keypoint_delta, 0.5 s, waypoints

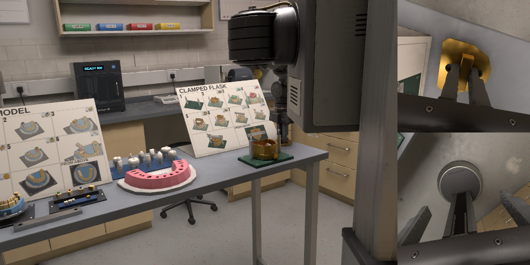R 510 40 854, 0 100 0, 100 0 -10, 110. L 334 354 1230, 0 100 0, 52 0 -85, 16. Base. Camera 380, -1 24 97, 100 6 0

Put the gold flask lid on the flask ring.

R500500499 L435371393490499514508499489
